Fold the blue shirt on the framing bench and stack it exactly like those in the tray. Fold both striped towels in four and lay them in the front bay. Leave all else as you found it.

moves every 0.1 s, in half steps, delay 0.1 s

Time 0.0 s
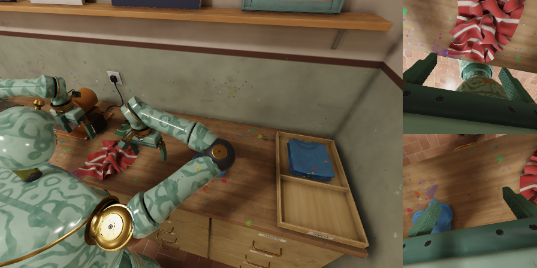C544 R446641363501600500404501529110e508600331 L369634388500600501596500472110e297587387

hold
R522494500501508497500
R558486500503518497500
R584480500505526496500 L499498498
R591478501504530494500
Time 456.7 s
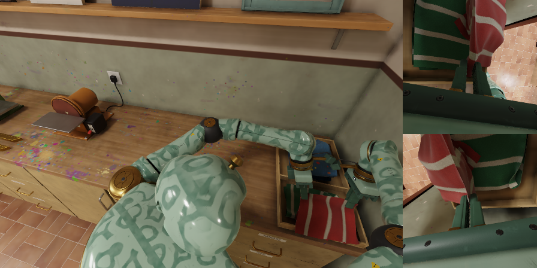C544 R623658323495597476525525594004e590603273 L588658332526591467467476409012e503610368

R505516524506500498500 L505514524506498498500
hold
hold
hold
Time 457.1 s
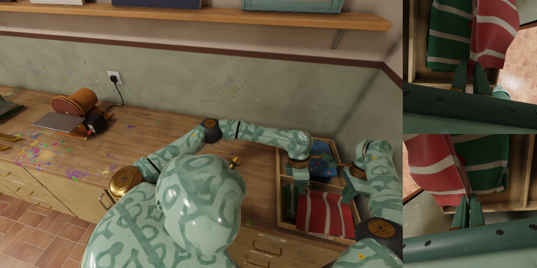C544 R624662328495598479526521594004e589607278 L589662338527592471468480407012e503612369

hold
R495474489 L497476486
R493450477 L494452474
R490436470 L491438467
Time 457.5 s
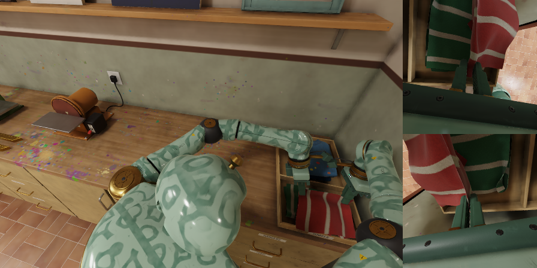C544 R624661327495598479526521594004e589606276 L589660337527592471468480407012e503611368

R488440470 L490440470
R490436480502500499500 L490436480503500501500
R491430489504500498500 L491430489504498500500
R490424491506500500500 L490426491506498498500
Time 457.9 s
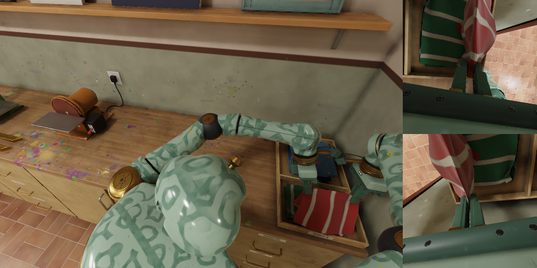C544 R622650322496598480526521594004e590597269 L587649332528592471468480407012e503604366

R489426494506500500500 L488426492506498498500
R491426493506500498500 L489428494506498500500
R488430496506500498500 L486432497506498500500e495472487
R466446506506500500500 L466448506506498500500e477474512
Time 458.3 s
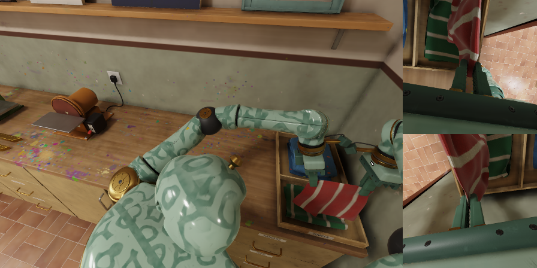C544 R620635321497599484526516595004e587589267 L586634330529593476470485406012e501595363

R443468519510500503500 L444468517506498500500e454472536
R430478524510500503500 L430478524506498500500
R430478524510500503500 L428480525507498501500
R430478524508500503500 L430480524507498501500
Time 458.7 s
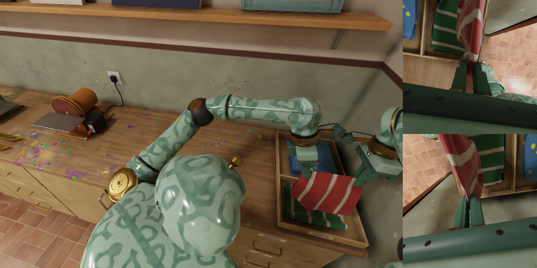C544 R612625323497599490526511596004e586583263 L578625332530593481471489405012e494589368

R430480524509500505500 L430482524507498501500
R427490528509500505500 L427490528507498501500
R424498531508502503500 L423500529505498502500
R422506532506502504500 L422506532504498500500
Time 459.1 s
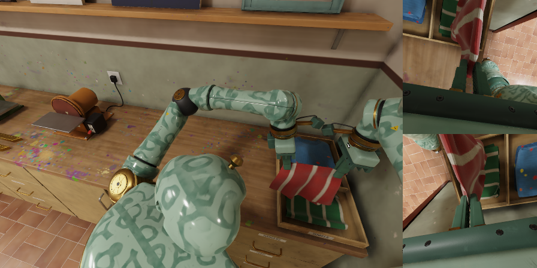C544 R596621329494600496525505597004e585581262 L561621338531594487473495404012e481585376

R422506532507500506500 L422508532504498500500
R422506532507500506500 L422508532505498502500
R422504532506500504500 L422508532505500502500
R422504532506500504500 L422508532505500502500
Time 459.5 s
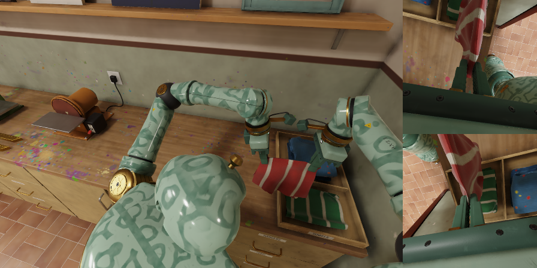C544 R580622336492600500526502597004e584582265 L546622345531595490475499403012e467585384

R422506532508500503500 L422508532504498500500
R424506531509500505500 L422506532
R424506531507500506500 L422506532503498503500
R422510532506502504500 L423512534505500502500
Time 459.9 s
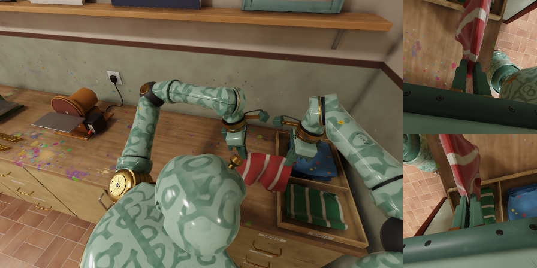C544 R565624342490599505526498597004e582583270 L530624351532595494475502403012e451587389

R420514533505502502500 L423516534505500502500
R421516535505500502500 L421518535503500503500
R421516535504500505500 L421518535503498503500
R421516535504500505500 L421518535503498503500
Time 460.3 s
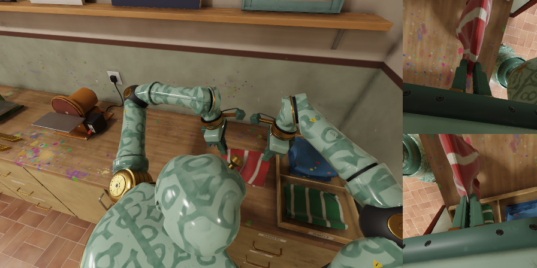C544 R549626349488599508527495596004e577585278 L514627358531595497476505403012e435593392

R421516535506500504500 L421516535503498503500
R421514535 L422516536505500502500
R426514530505500502500 L429516532505500502500
R452510520 L454510519
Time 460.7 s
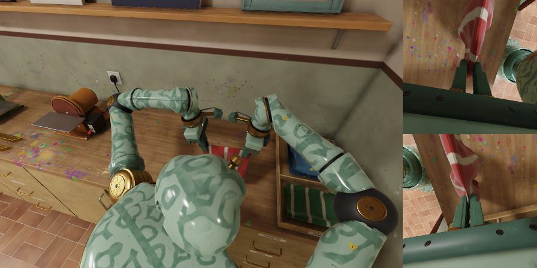C544 R532630357486598511527493596004e571587286 L498631366530595500477507403012e418601391

L483504507
L500500500
R504498498501500502500
hold
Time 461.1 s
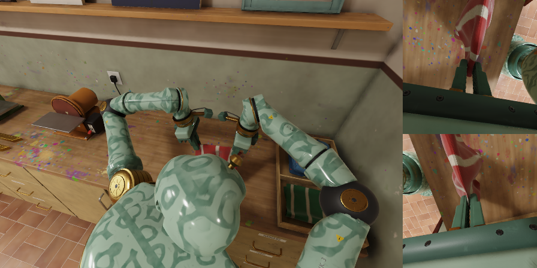C544 R527632359485598513527492596004e567588289 L492632368529596501477508403012e412604390

hold
L500498500
hold
L500500500
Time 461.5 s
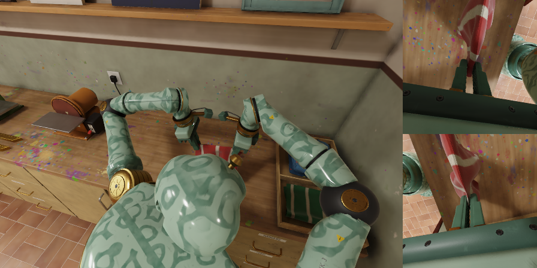C544 R526631360485598513527492596004e568589289 L492632368529596501477508403012e412604390

L500500500
hold
hold
hold
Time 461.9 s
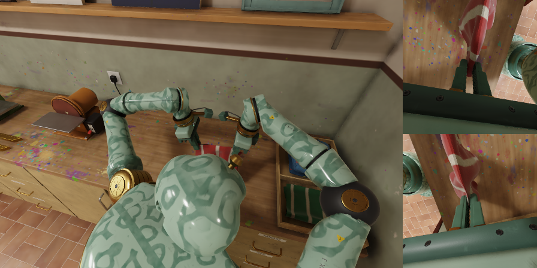C544 R526631360485598513527492596004e568589289 L492632369529596501477508403012e412604390

hold
hold
hold
hold
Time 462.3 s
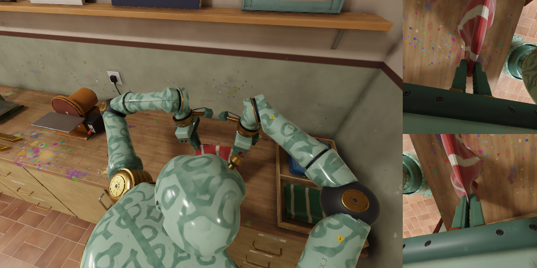C544 R527631360485598513527492596004e568589289 L492632369529596501477508403012e412604390

hold
hold
hold
hold
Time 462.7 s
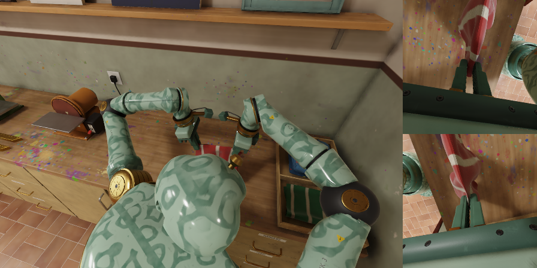C544 R527631360485598513527492596004e568589289 L492632369529596501477508403012e412604390

hold
hold
hold
hold
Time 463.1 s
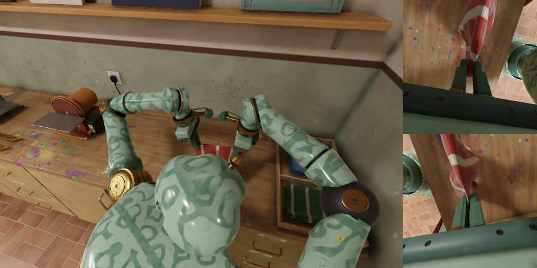C544 R527631360485598513527492596004e568589289 L492632369529596501477508403012e412604390

hold
hold
hold
hold
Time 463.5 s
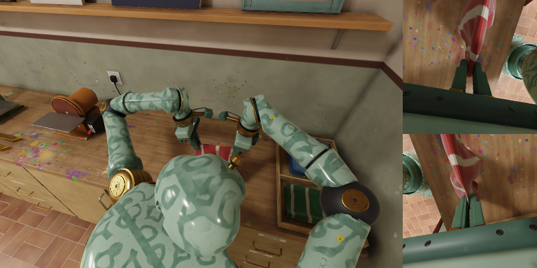C544 R527631360485598513527492596004e568589289 L492632369529596501477508403012e412604390

hold
hold
hold
hold
R497498503 L497498503
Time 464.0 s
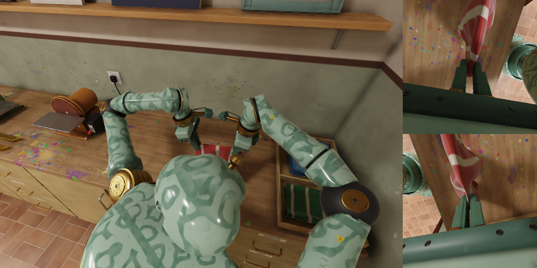C544 R527631360485598513527492596004e568589289 L492632369529596501477508403012e412604390

R493494525509502501500 L493494525506498500500
R487490548515504500500 L487490548514496497500
R484488561518504501500 L485488563517494495500
R483486563520504501500 L484488565517494495500
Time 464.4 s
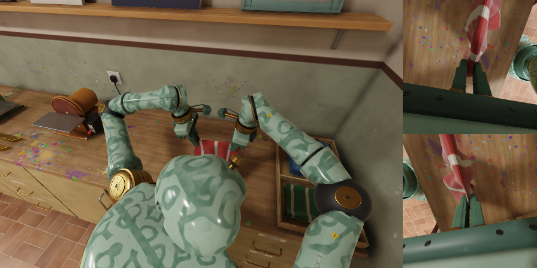C544 R525630364485597518528487595004e566589291 L491631374530595505478512403012e410606390

R483486563520504501500 L485488563517494495500
R483486563520504502500 L485488563517494495500
R483486563520504502500 L483486563517494495500
R488490559518504501500 L488490559516496498500
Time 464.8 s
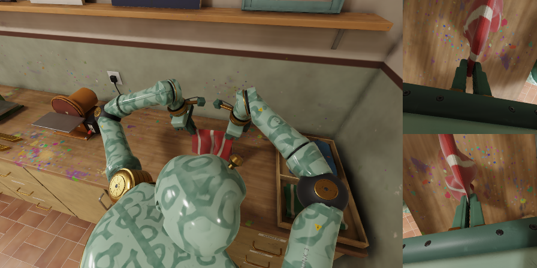C544 R522628380484593532532474591004e559591296 L487629389533592519483526405012e405610388

R506514536 L506514534
R525540513 L526540511502500504500
R538554497497500499500 L538554497498500505500e522496511
R539554495495500498500 L539554495498500505500
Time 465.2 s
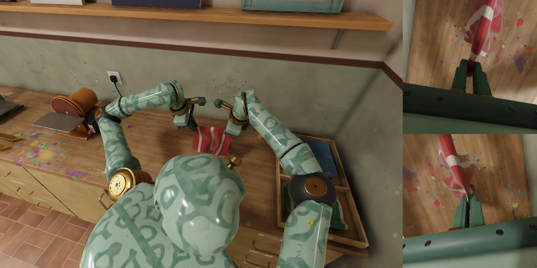C544 R523631386485591538533469589004e557595299 L488632395532591525484531406012e405612389

R534546494495498498500 L534546493497502503500
R534540493495498498500 L533540491495502504500
R535536490493498499500 L536536492493502505500
R535536490493498499500 L535534490493502505500
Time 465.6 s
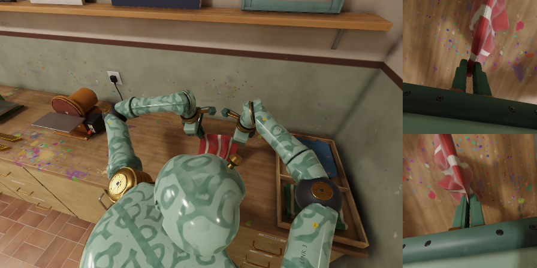C544 R531642385486593534531472591004e562599299 L496643394529593522482527406012e411611391

R535534490493498499500 L535534490495502504500
R533532491493500499500 L533532491497500503500
R521520493 L521520493
L506506498498500501500
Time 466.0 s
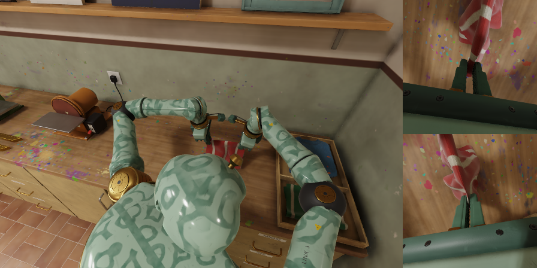C544 R538649383486595529531477592004e565603298 L504650392525595518481524405012e419610394

hold
hold
hold
hold
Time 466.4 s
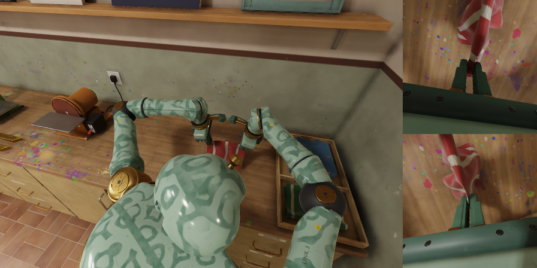C544 R539649383486595528531477592004e565603298 L504650392526595518480523405012e420610394

hold
hold
hold
R499500498
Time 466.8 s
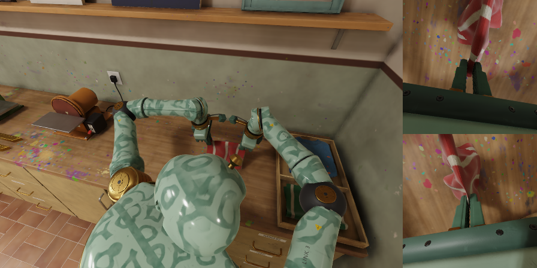C544 R539649383486595529531477592004e565603298 L504650392525595518480523405012e420610394

hold
hold
hold
hold
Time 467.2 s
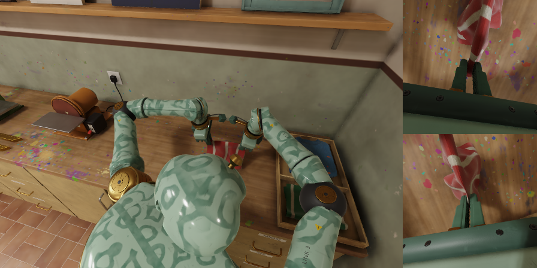C544 R539650383486595529531477592004e566603298 L504650392525595518480523405012e420610394

hold
R508504482497498499500 L508506482498500501500
R513510464 L515512463497500503500
R520514455496500500500 L520514453497502503500
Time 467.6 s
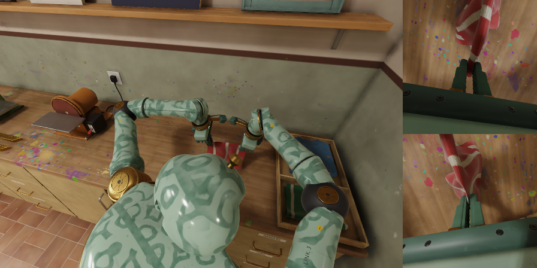C544 R539650381486595527530478593004e566603298 L505651390525595517480522405012e420610395

R518516454494500500500 L518514454495502504500
R511524452493498499500 L511522452495502504500
R507530449495498498500e539514473 L507530449495500504500
R506534446495498498500 L506534446497500503500e528494504
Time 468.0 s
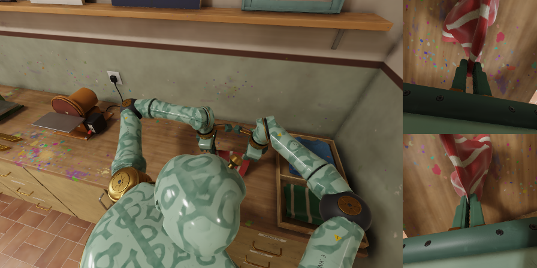C544 R542654373487596524529480594004e574603292 L508655382523596514479519404012e427608396

R506536446494500500500 L505536448495502504500e528494504
R501536450492500501500 L502536452493502503500
R496540454490498502500 L498540453490502502500
R495540457490498502500 L497542456490502502500
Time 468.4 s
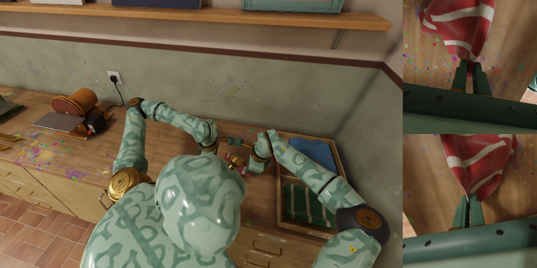C544 R543663361487597520529485595004e582606286 L509663370520597510477515404012e433608397

R495540457491498504500 L495540457490502502500
R495540461491498504500 L495538461490502502500
R493540466490498502500 L491538467490502502500
R490538470490498502500 L490540470491500504500
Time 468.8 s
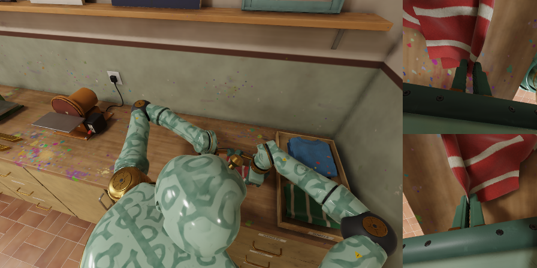C544 R543671353485598513528491596004e586610283 L508672362519598503476508403012e436612398

R490536471490498502500 L491536473493500503500
R495522483 L495522483
R497508493 L497508493497502499500
hold
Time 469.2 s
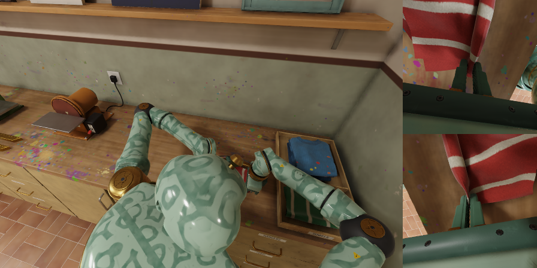C544 R541677349484598508527497596004e587613283 L507678357517598499475503403012e438615399

L500498500500500500500
hold
L499498498
hold
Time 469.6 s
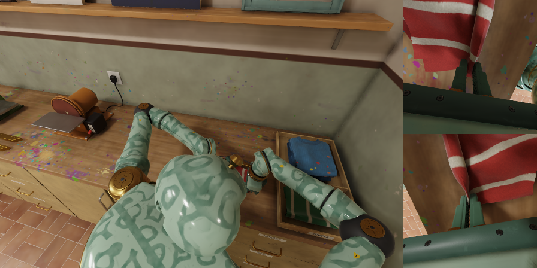C544 R541677348484598508527497596004e587613283 L507678357517598498475503403012e438616399

hold
R498504496498500501500 L499504498
R498510494 L498510496498500501500
R498514494498500501500 L497514493
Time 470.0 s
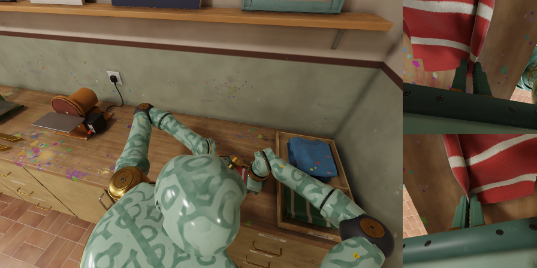C544 R541678348483598507527498596004e587614283 L507679357518598498475503403012e438616399

R500512494498498501508 L497514493498500501510
R500508494
L499502498
L499500498498500501490
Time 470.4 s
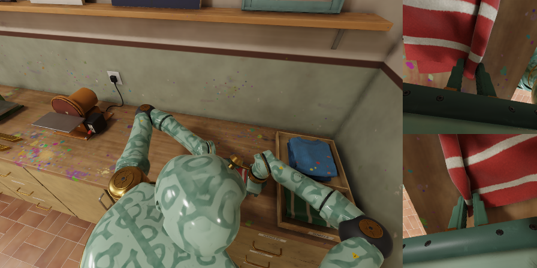C544 R541680347483598506526499597012e587615283 L506681356517599497475502403022e439617399

hold
hold
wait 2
L499498498502500499496
hold
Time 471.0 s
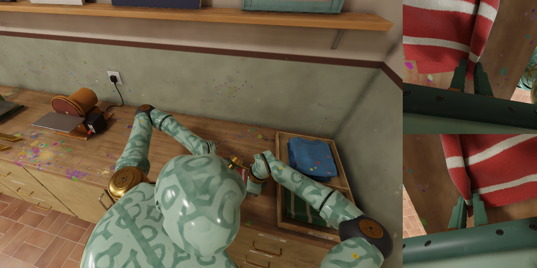C544 R541680347483598506526499597012e587615283 L506681356517599496475501403015e438618399

hold
hold
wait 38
R499498498500500500512 L500500500499500498510
hold
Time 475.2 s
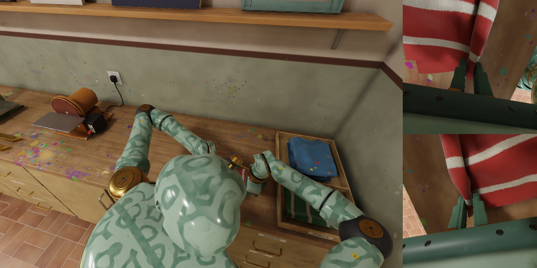C544 R541680347483598506526499597012e587615283 L506681356517599497475502403014e439617399

L499498498500500500500
hold
R499500498
R496500491 L496500491
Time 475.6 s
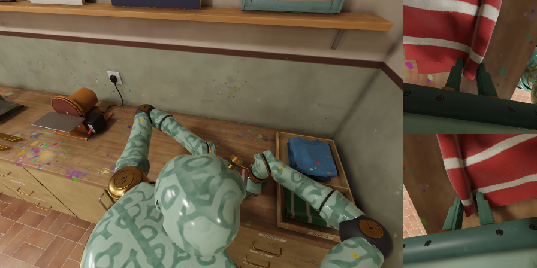C544 R541680347483598506526499597024e587615283 L506681356517598497475501403024e438617399

R495498483 L495500483
R495498476 L495498478
R495498476 L495498478
R495498478 L495498478500500500497
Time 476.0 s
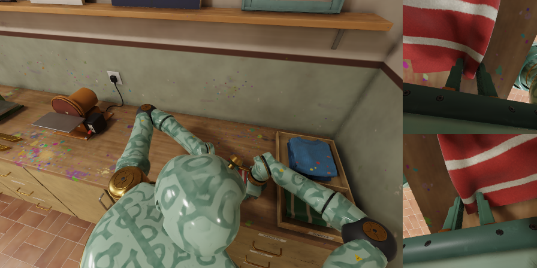C544 R540680344483598506526499597024e588615281 L506681353517598497475501403024e440617399

R494494481500500500503 L495496478500500500510
R498482484 L498482484500500500505
R501468491500500500503 L498466490500500500495
R501458493 L500458494
